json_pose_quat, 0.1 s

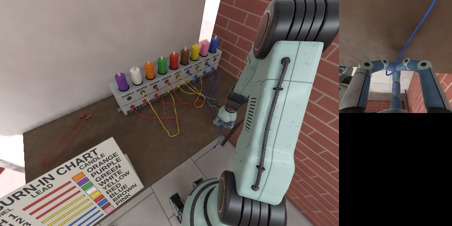R 266 -284 28, 0 -1 -100, -31 -95 0, 0, tips 0 -6 131, 6 3 131, -4 5 131. Base. Head -28 54. Camera 38 176 710, 52 -28 -81, -47 -88 0
{"arm": {"position": [0.266, -0.284, 0.028], "rotation": [0.002, 0.987, -0.158, 0.002], "gripper": 0.000, "thumb": [0.000, -0.006, 0.131], "index": [0.006, 0.003, 0.131], "middle": [-0.004, 0.005, 0.131]}, "base": [0.000, 0.000, 0.000], "head": [-0.487, 0.940]}

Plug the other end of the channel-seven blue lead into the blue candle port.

{"arm": {"gripper": 0.012, "thumb": [0.000, 0.009, 0.119], "index": [-0.014, -0.009, 0.111], "middle": [0.015, -0.008, 0.111]}}
